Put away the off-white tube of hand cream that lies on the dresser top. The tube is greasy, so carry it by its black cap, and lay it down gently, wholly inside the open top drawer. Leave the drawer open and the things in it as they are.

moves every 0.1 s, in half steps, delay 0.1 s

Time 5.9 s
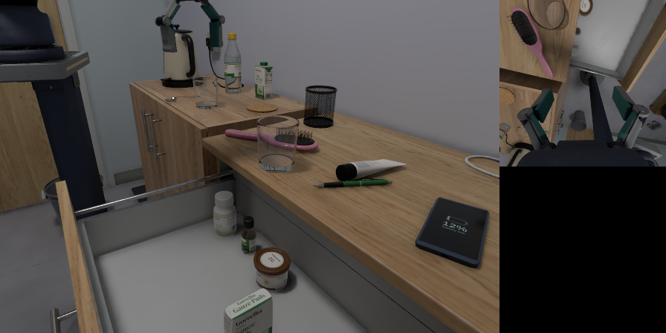C526 R475514403502600500435501424096e413415396

hold
R507500499500504500500
R518502495500508500500
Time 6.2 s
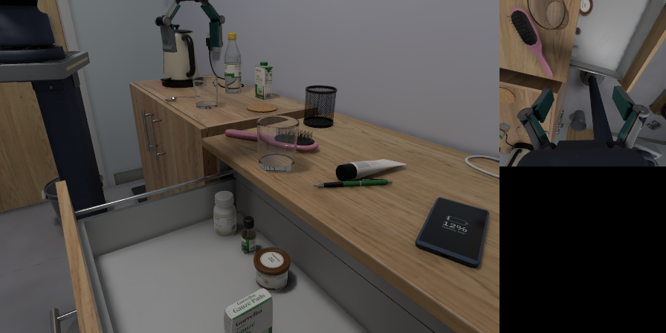C526 R475514403502600500434501425096e413415396

R530502493503514499500
R543504490504524497500
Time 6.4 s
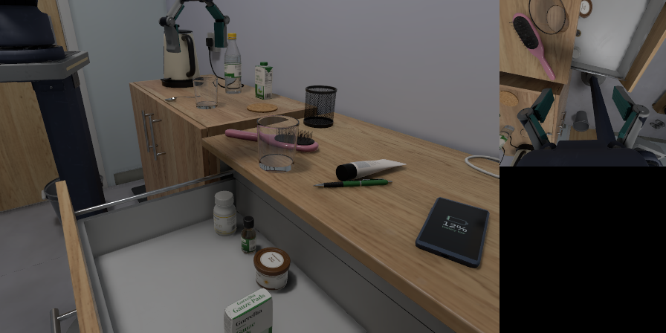C526 R478514402502600500431502427096e415415395

R551504487504530495500
R554504486504534495500
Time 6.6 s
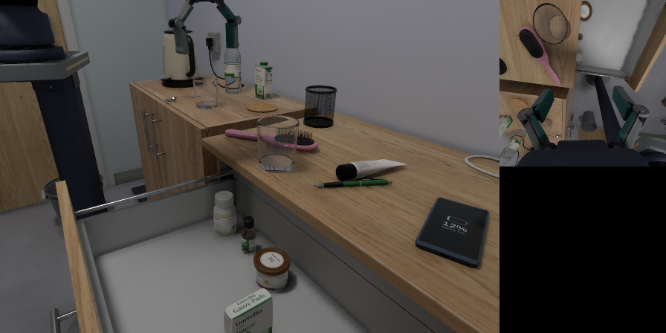C526 R483515401503600502424503435096e418417394

R554504486504536495500
R551506487504536495460
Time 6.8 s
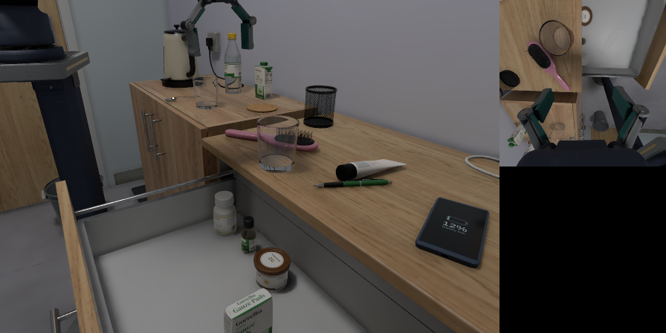C526 R489515399505600503416506446096e422420392

R548506488503538495460
R546506487503538495460
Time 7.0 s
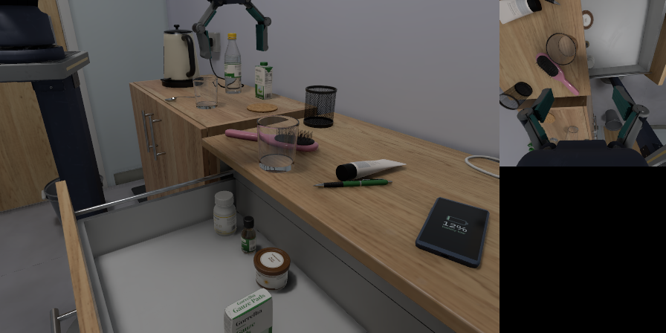C526 R495516398507600504409508459096e425422392

R546506489504536493500
R543506490502536492460
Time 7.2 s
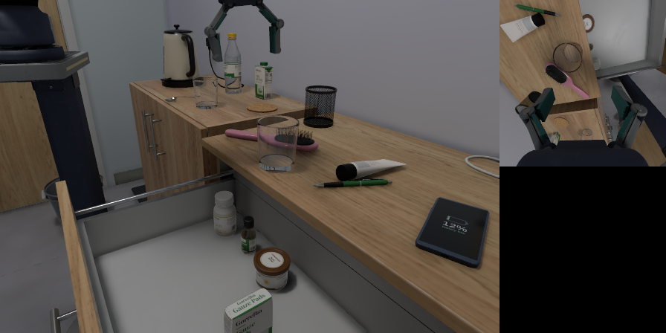C526 R500517396509599504404510473091e428424392

R543508490501536494460
R544510488501536494462
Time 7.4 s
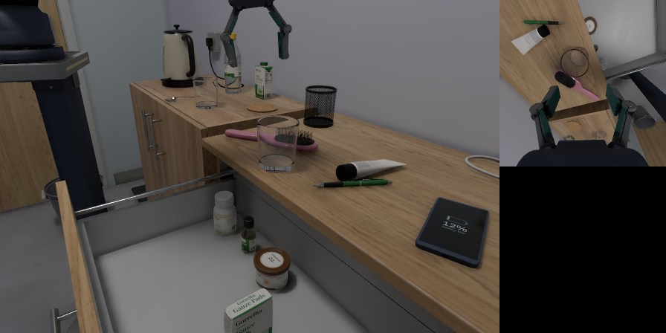C526 R505517395512599503402513486074e431426392

R542510487501536494500
R541510489501538494500
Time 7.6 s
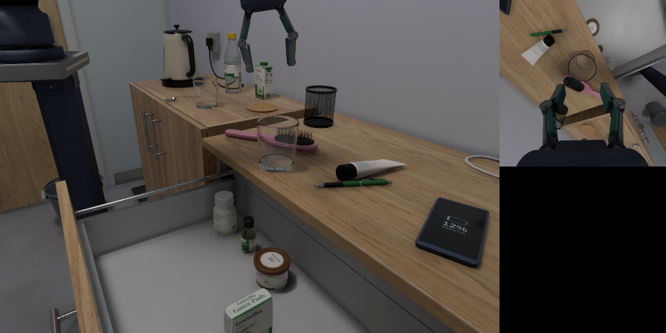C526 R511519393515599501401515504051e436429393

R541510489501538494500
R539512488499536493500
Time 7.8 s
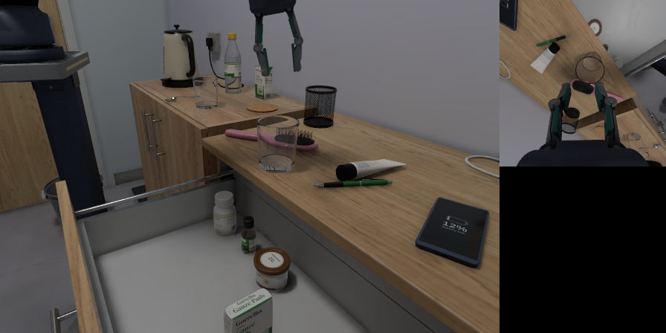C526 R515520392517599500403517515041e437430394

R539514488499536493500
R539518488499536493500
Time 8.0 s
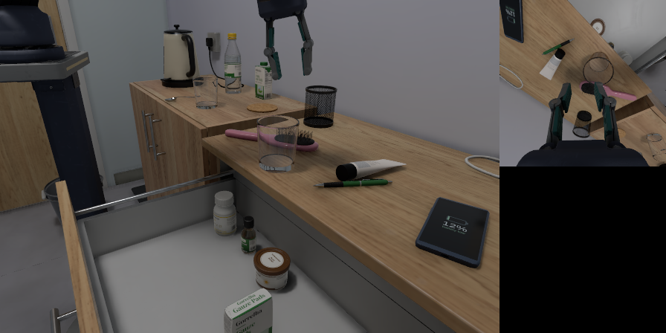C526 R520522391520598496407520532041e442434396

R539518488499536493500
R540520486499536493500
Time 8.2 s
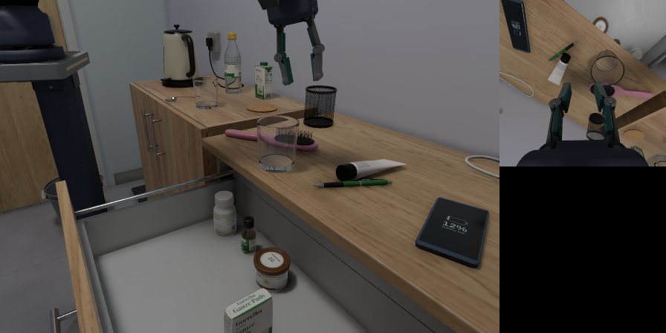C526 R523523390521598494412521542041e443435397

R540526486496536494500
R539530488496536494500
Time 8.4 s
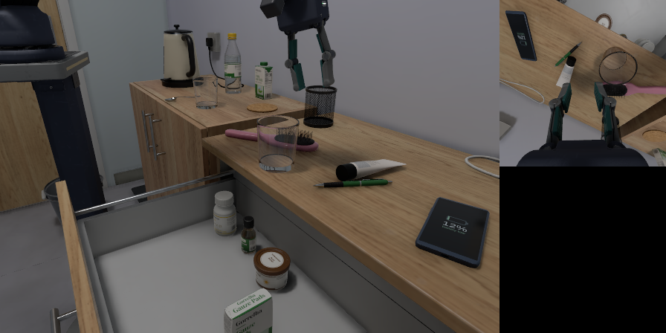C526 R528526388522597490419524554041e447438399

R537536487496538494500e530546506
R533542487496538494500e529552496
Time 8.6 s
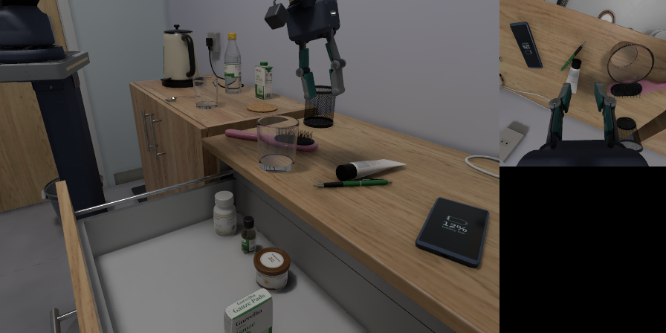C526 R533531386522596485431527567041e453446401

R527548486495534496500e526552497
R519552489495530496500e523550498
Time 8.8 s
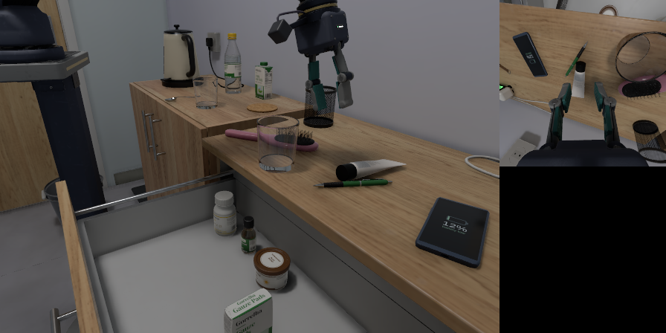C526 R537536385521596480441529575041e456452400

R511546492497524496500e517540497
R507536495499512497500
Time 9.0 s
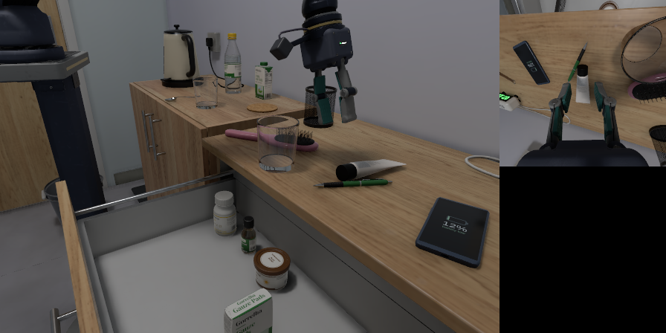C526 R538540384520595477447530580041e457455400

R502524496
hold
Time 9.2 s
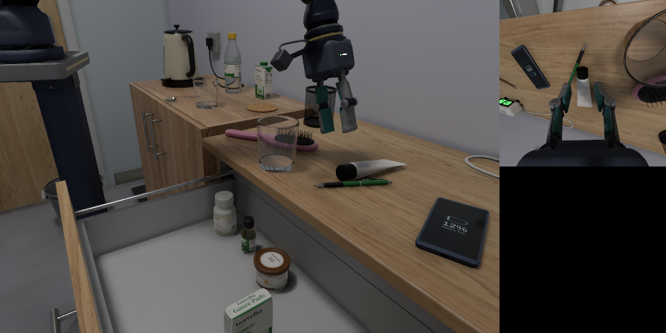C526 R538544383520595477450531581041e459459400

R500500500
hold
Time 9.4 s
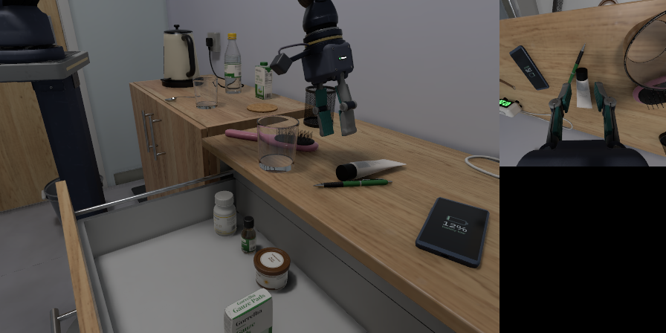C526 R538544383520595477450531581041e459459400

hold
R501508498
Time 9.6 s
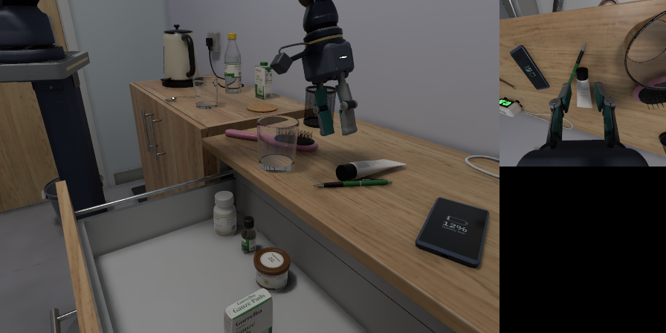C526 R538544383521595477450531581041e459459400

R504522495
R507540490
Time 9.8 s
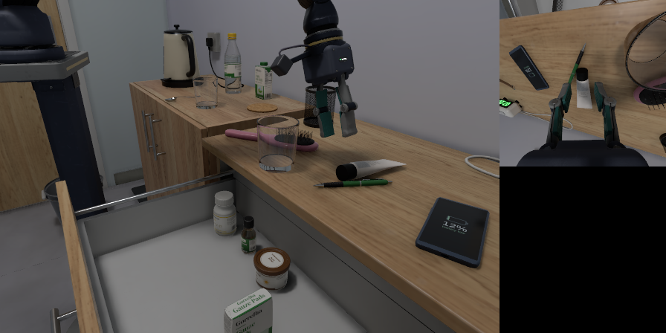C526 R538546383521595477450531581041e459459400

R512556486
R512558486
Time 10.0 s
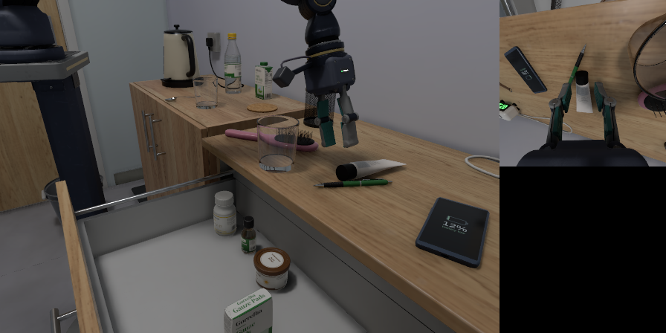C526 R540553381520595477450531581041e461467400

R510548489500500500460
R507534490
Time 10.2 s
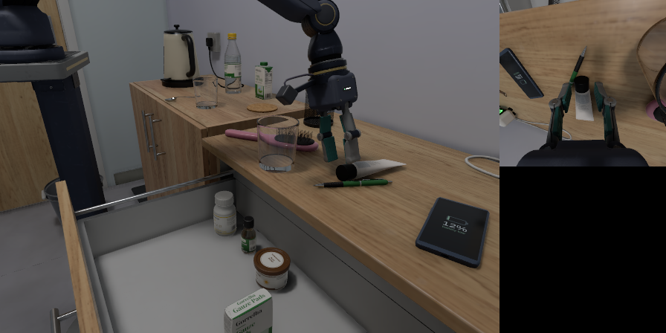C526 R541557380520595477450530581041e462470399

R505526494
R504516497
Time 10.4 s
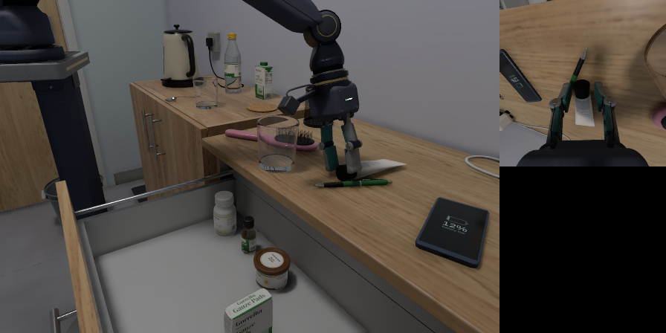C526 R541561379520595477450530581035e463476399

R503506499
hold
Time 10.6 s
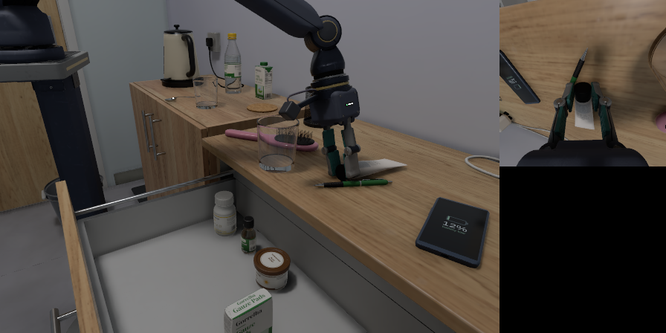C526 R542562379520595477450531581029e463477399

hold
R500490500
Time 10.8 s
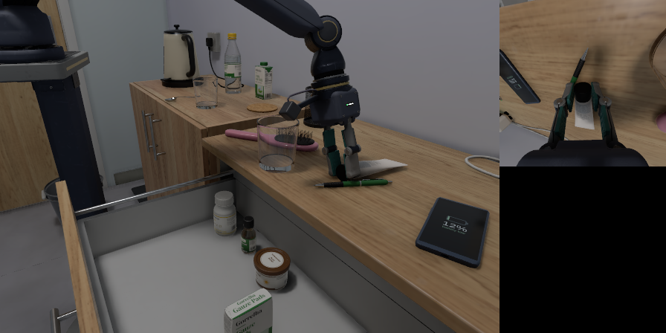C526 R542562379521595477450531581029e463477399

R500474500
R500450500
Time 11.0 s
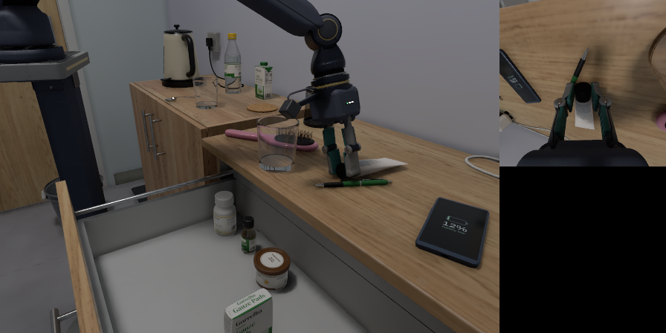C526 R542560379520595477450531581029e463476399

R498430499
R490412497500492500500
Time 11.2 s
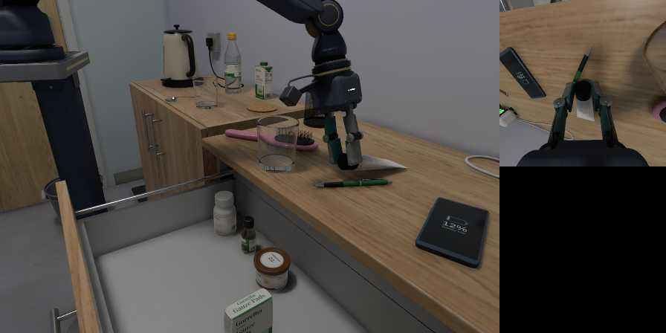C526 R542552379521595477450531581031e461469399

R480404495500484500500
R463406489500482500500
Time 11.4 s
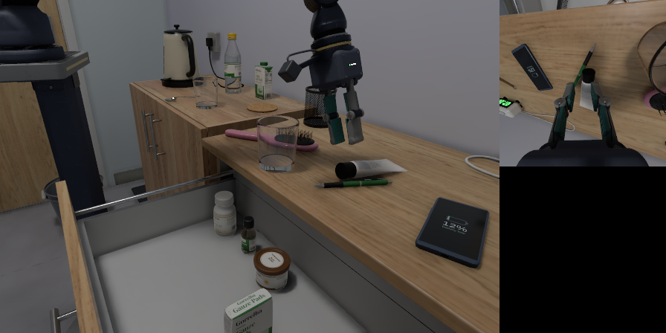C526 R540541378522595478445531578022e458459397

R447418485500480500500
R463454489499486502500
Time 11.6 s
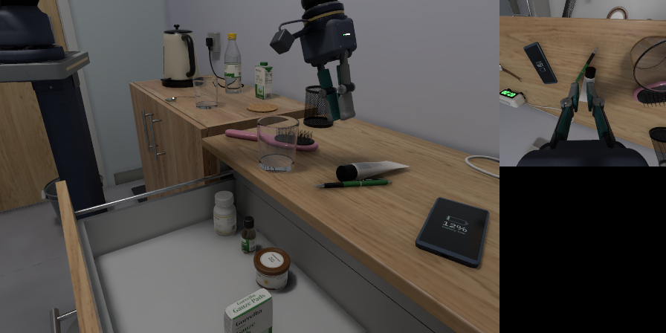C526 R536533377524595479441531575009e455453396

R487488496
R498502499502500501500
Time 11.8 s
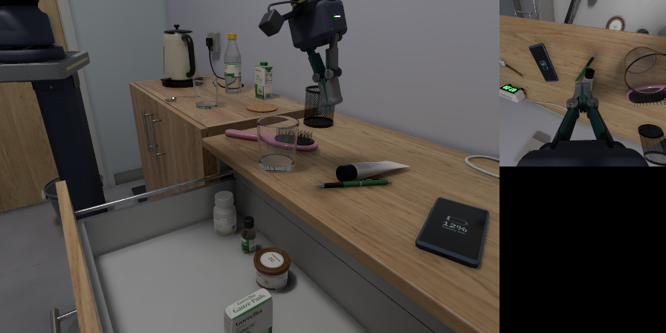C526 R532530377524595480438531572000e450446394

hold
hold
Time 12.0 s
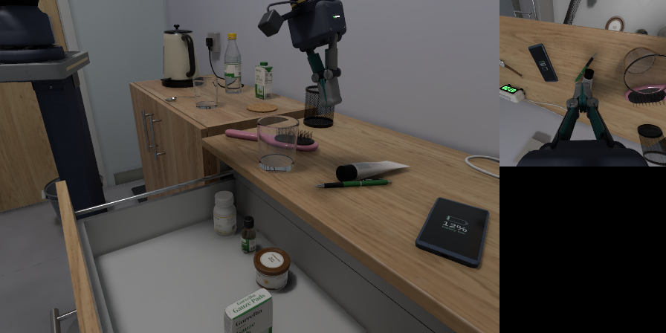C526 R532530376524595480438531572000e450446394

R504512502500502500539
R509526504500506500500
